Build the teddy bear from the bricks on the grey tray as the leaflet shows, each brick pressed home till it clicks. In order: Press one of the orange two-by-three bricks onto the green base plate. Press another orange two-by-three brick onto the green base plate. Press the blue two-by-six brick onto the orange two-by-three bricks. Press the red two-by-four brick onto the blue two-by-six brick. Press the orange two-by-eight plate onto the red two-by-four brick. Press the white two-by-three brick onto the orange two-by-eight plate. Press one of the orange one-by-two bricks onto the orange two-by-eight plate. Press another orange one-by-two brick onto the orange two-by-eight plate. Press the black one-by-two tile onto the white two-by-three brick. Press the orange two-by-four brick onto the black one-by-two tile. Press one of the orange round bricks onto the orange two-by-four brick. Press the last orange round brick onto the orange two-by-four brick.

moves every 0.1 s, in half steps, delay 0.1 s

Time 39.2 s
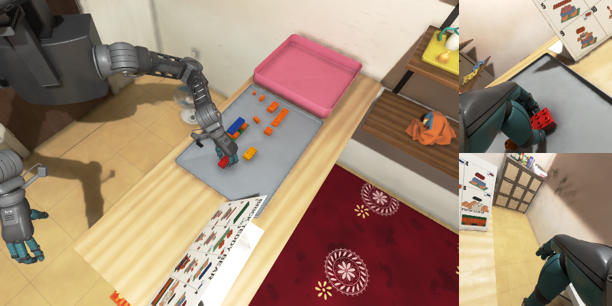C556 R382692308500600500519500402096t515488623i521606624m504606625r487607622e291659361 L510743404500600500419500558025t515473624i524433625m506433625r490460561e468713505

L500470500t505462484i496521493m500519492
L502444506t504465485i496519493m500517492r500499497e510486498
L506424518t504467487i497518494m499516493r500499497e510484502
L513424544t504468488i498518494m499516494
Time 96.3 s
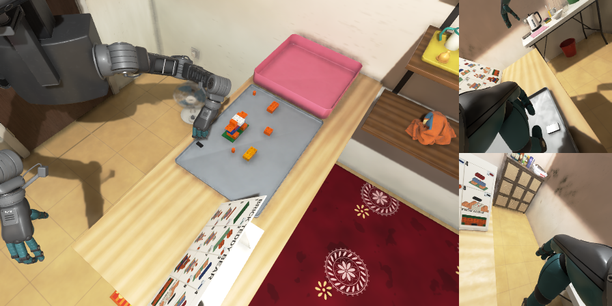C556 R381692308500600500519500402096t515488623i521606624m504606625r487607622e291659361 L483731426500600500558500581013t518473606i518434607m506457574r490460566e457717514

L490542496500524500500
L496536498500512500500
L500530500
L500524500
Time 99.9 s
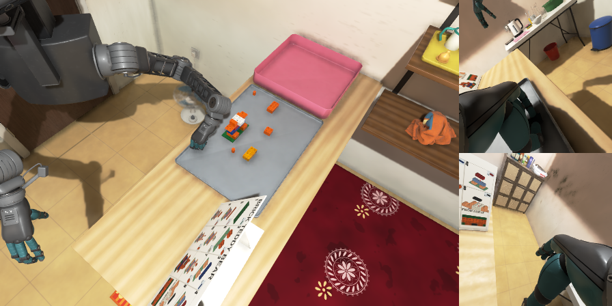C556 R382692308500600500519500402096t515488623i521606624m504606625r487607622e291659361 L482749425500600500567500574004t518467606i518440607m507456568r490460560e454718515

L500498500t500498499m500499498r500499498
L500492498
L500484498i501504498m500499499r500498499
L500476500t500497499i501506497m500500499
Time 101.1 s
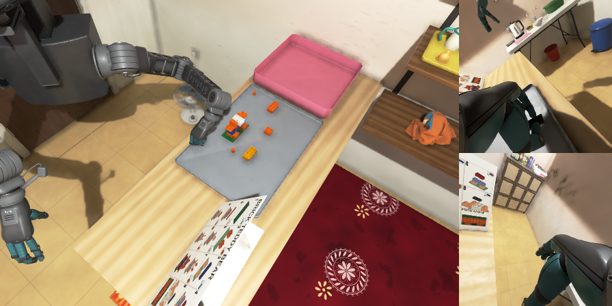C556 R381692308500600500519500402096t515488623i521606624m504606625r487607622e291659361 L482742425500600500567500574004t518467607i518441608m507456564r490458557e456717514

L522442507500486500500
L542438517500468500500
L559448525500448500500
L565462526500434500500
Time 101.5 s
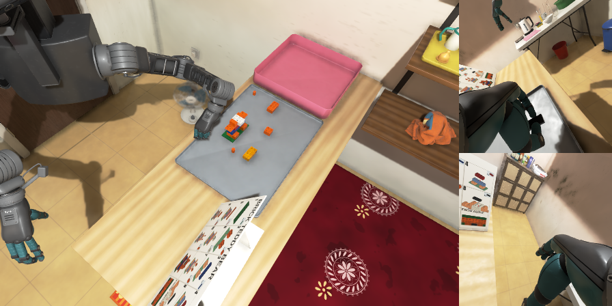C556 R382692308500600500519500402096t515488623i521606624m504606625r487607622e291659361 L488730427500600500556500583004t518467607i518441608m507456564r490458557e458716514

L565472526500428500500
L563478524500426498500
L559482523500426498500
L557484523500426498500
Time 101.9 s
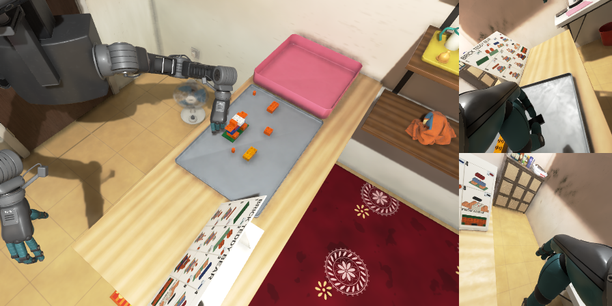C556 R382692308500600500519500402096t515488623i521606624m504606625r487607622e291659361 L501725433500600500509500600004t518468607i518441608m507456564r490458557e454717516

L559484525500426500500
L561486525500426500500e494496508
L565486524500426498500
L565488526502428498500
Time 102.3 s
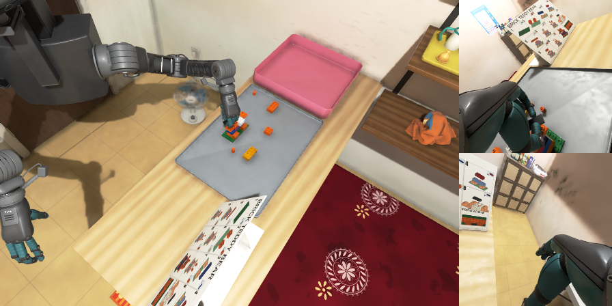C556 R382692308500600500519500402096t515488623i521606624m504606625r487607622e291659361 L514721438500600500453500588004t518468607i518441608m507456564r490458557e452718518

L563490524500436498500
L559496523500450500500
L542508517500468500500
L526518511502482500500
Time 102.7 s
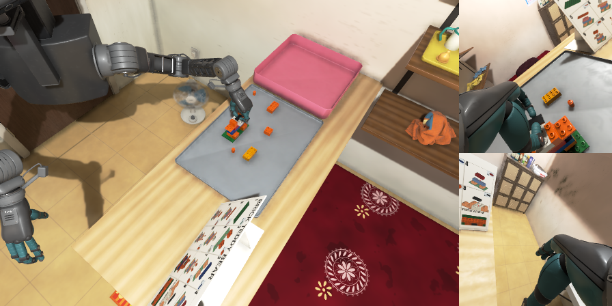C556 R381692308500600500519500402096t515488623i521606624m504606625r487607622e291659361 L525720442500600500426500567004t518468607i518441608m507456564r490458557e453717517

L510518504502492498500
hold
hold
hold
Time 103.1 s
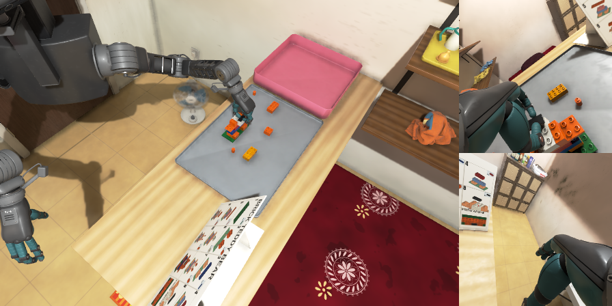C556 R381692308500600500519500402096t515488623i521606624m504606625r487607622e291659361 L527723443501600500422500563004t518468607i518441608m507456564r490458557e453717516

L502504502490496506500i501504498
L502508502484492512500
L500510500486494512500
L500508498
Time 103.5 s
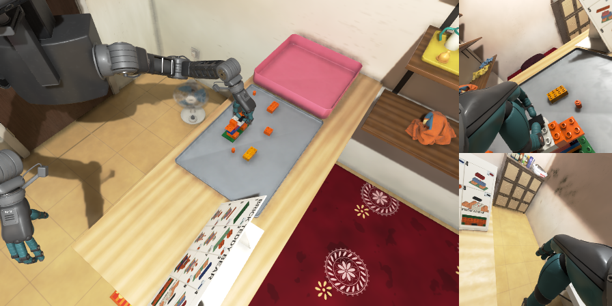C556 R381692308500600500519500402096t515488623i521606624m504606625r487607622e291659361 L527724443495600494420500560004t518467607i519441608m507456564r490458557e452719516

L500508500
L500506502
L500504500
L502504498
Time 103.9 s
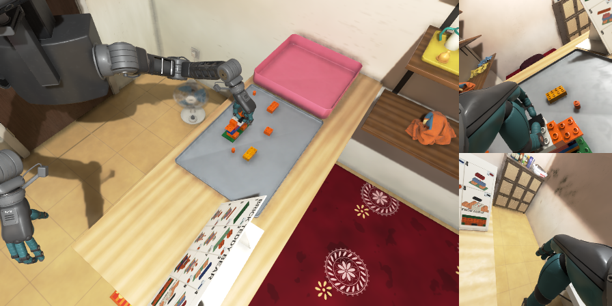C556 R382692308500600500519500402096t515488623i521606624m504606625r487607622e291659361 L527725443494600492420500560004t518467607i519441608m507456564r490458557e452720515

L502504500
L502502504
L498502506
L496504504
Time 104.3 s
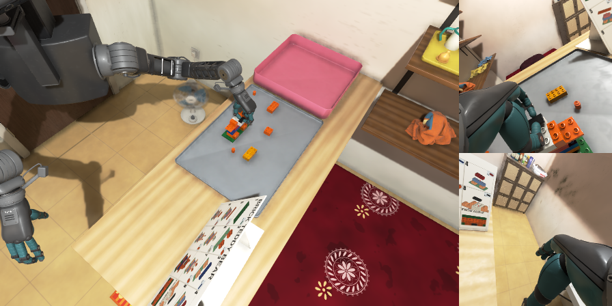C556 R382692308500600500519500402096t515488623i521606624m504606625r487607622e291659361 L527725443494600492420500560004t518467606i519441608m507456564r490458557e452720515

L494502500
L494502496
L496502494
L502500494
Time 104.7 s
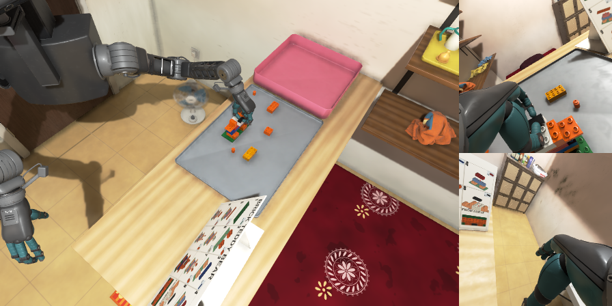C556 R382692308500600500519500402096t515488623i521606624m504606625r487607622e291659361 L527725443494600493420500560004t518467607i519441608m507456564r490458557e451720515

L504500496
L506500500
L504500504
L502500506
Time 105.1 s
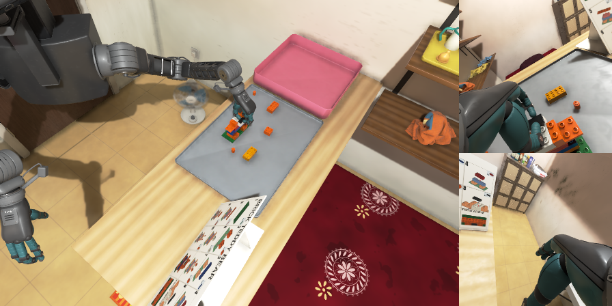C556 R381692308500600500519500402096t515488623i521606624m504606625r487607622e291659361 L527725442494600492420500560004t518467607i519441608m507456564r490458557e452720515

L498500504
L496502500
hold
L498506498
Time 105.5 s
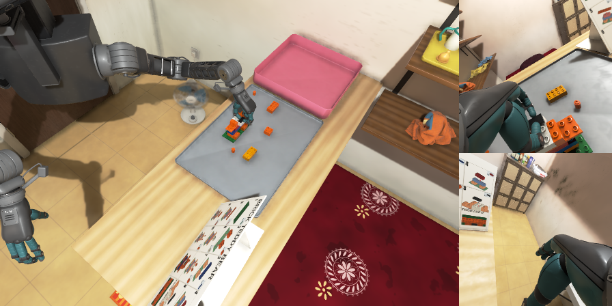C556 R382692308500600500519500402096t515488623i521606624m504606625r487607622e291659361 L527725443494600493420500560004t518467607i519441608m507456564r490458557e452720515

L498508500
hold
L496508500
hold
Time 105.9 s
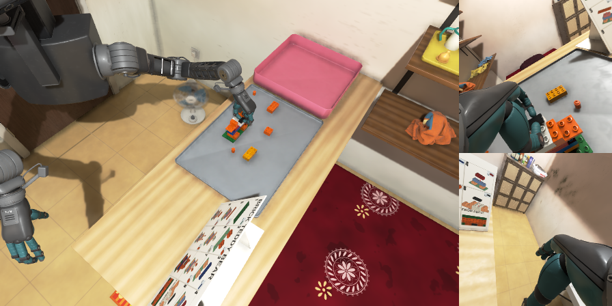C556 R382692308500600500519500402096t515488623i521606624m504606625r487607622e291659361 L527725443494600492420500560004t518467606i519441607m507456564r490458557e452720515

L498506500
L498504500
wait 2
Lt500498499i500502499
Lt500500499i500501500
Lt500502500i500498500
Lt500505501i500496500
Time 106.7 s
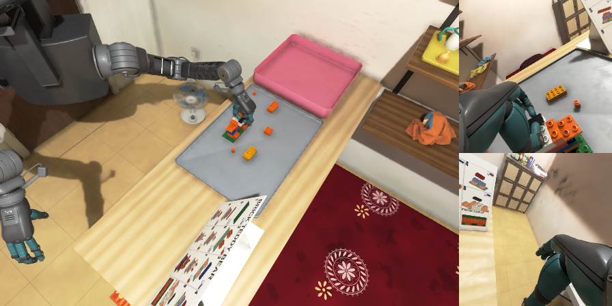C556 R382692308500600500519500402096t515488623i521606624m504606625r487607622e291659361 L527725443494600492420500560005t517467606i518440608m507456564r490458557e452720515

Lt500505501i500495500
hold
Lt500503501
Lt500503501
hold
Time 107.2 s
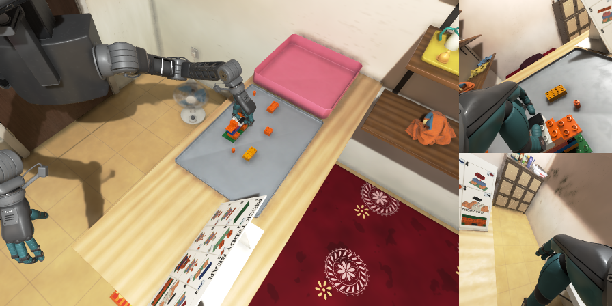C556 R382692308500600500519500402096t515488623i521606624m504606625r487607622e291659361 L527726443494600493420500560012t517472606i518435608m507456564r490458557e451720515

hold
L498492500
L498476500
L500470500t500499500m500500502r500501502
Li499499500m500501505r500501505
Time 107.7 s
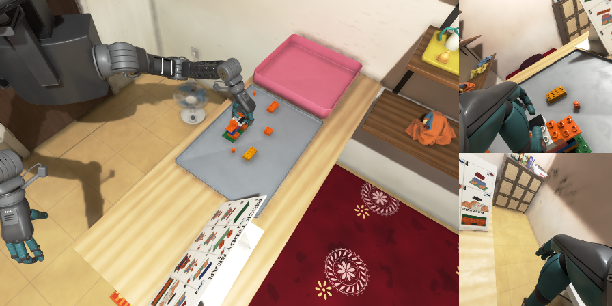C556 R381692308500600500519500402096t515488623i521606624m504606625r487607622e291659361 L527723443494600493420500560014t517474607i518435608m507456564r490458557e452720515

Lm500500506r500501505
Lm500500506r500501505
Lm500500505r500501504
L502500498
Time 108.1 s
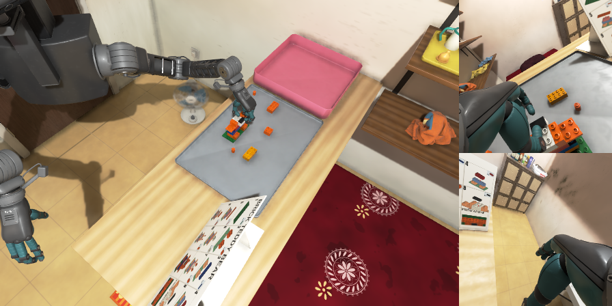C556 R381692308500600500519500402096t515488623i521606624m504606625r487607622e291659361 L527722443494600493420500560013t517472606i517434608m507456571r490459563e453719515

L508502494504500496500
L516504490508502492500r500500501
L520506486512502490500
L518508486510502492500
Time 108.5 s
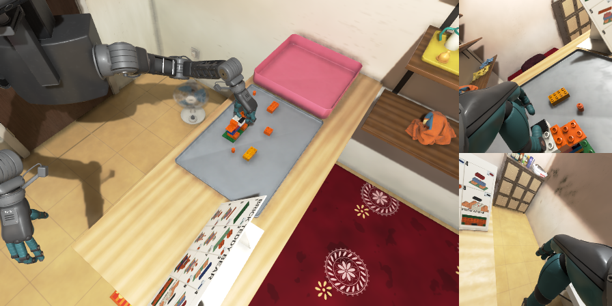C556 R381692308500600500519500402096t515488623i521606624m504606625r487607622e291659361 L529722442497600496420500561012t517472606i517434608m507456574r490460566e454718515

L512508492506500494500e508488504
L504510498
L500512502502500500500
L498514500
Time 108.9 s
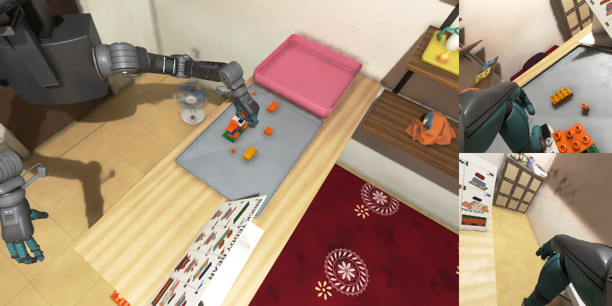C556 R382692308500600500519500402096t515488623i521606624m504606625r487607622e291659361 L531724440501600500421501561012t517472606i517434608m507456574r490460566e456716515

L498514500
L496514502500500502500
L496512502
hold
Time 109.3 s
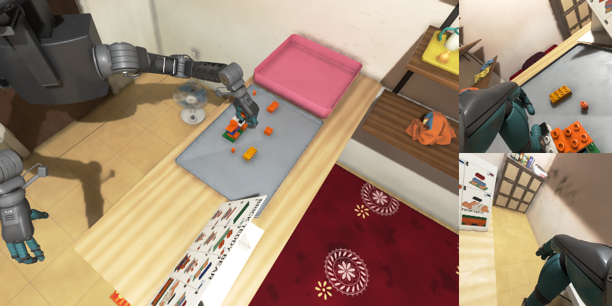C556 R382692308500600500519500402096t515488623i521606624m504606625r487607622e291659361 L531725440500600500421500561011t517471605i517434608m507456574r490460566e456716515

L498506500t501502502
L500502500t501502503
L500494500
L502484502498500498500
L506466510
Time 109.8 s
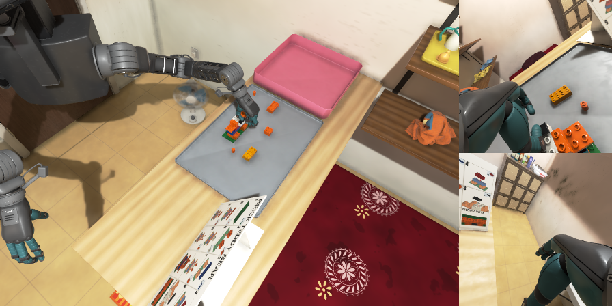C556 R382692308500600500519500402096t515488623i521606624m504606625r487607622e291659361 L531725440500600501421499561012t518472607i517434608m507456574r490460566e457716515

L514452518t500500499
L512462514
L506482506
hold
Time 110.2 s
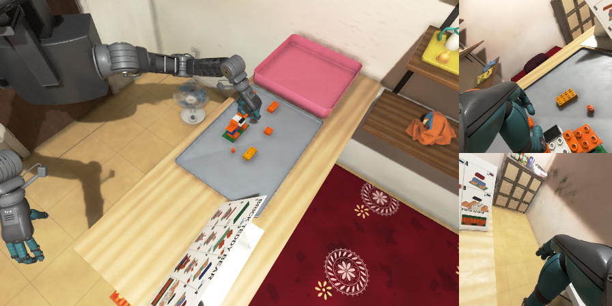C556 R382692308500600500519500402096t515488623i521606624m504606625r487607622e291659361 L533717443501600500421501561013t518473607i517434608m507456574r490460566e459715514

hold
hold
Lt500500501i500499502m500500501
Lt500506509i500491511m499499512
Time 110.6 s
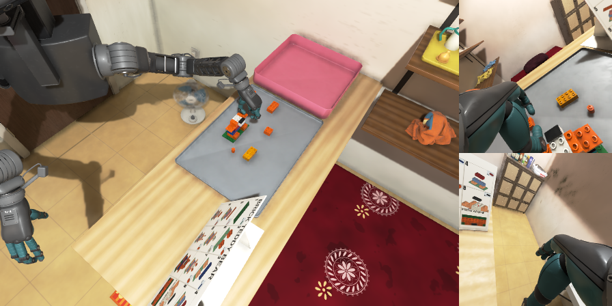C556 R382692308500600500519500402096t515488623i521606624m504606625r487607622e291659361 L533717443501600500421501561013t518473607i517434608m507456574r490460566e459714514

Lt500520517i500476517m498486535
Lt499532516i504467514m499463547
Lt498531508i506475506m501443537
Lt497521500m502457518
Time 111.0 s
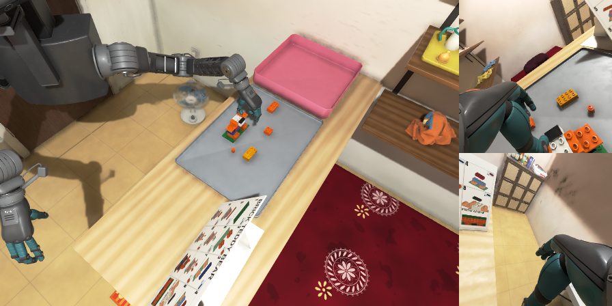C556 R381692308500600500519500402096t515488623i521606624m504606625r487607622e291659361 L533717443501600500421501561050t518491624i518409626m505444609r490460566e459714514

Li503494499m501473502
Lm500488499
Li501497499
hold
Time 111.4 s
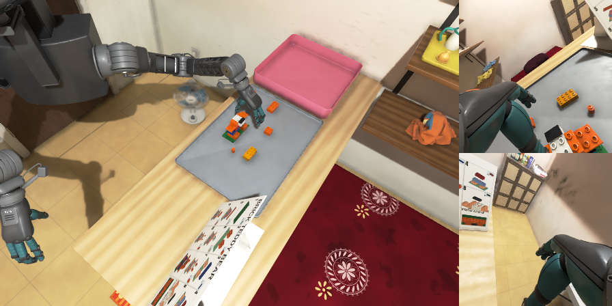C556 R381692308500600500519500402096t515488623i521606624m504606625r487607622e291659361 L533717443501600500421501561096t515512623i523396625m506397626r490460566e459714514

hold
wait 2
L502502504500498500500t500498501i500501501m500501500
L514502518500488500500t500491502i500505501m500510500
L531504533500476500500i500506501
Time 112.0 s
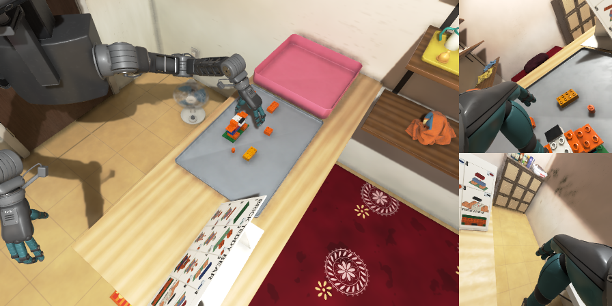C556 R382692308500600500519500402096t515488623i521606624m504606625r487607622e291659361 L533717443501600500420501560096t515511623i524396625m506394626r490460566e459714514

L547506551500458500500i500506501m500504500
L558508565502440500500t500497501i500502501m500501500
L560508569502428500500t500487501i500507501m500506500r500500498
L560508567500422500500t500497501i500501500m500502500r500500499e516488494
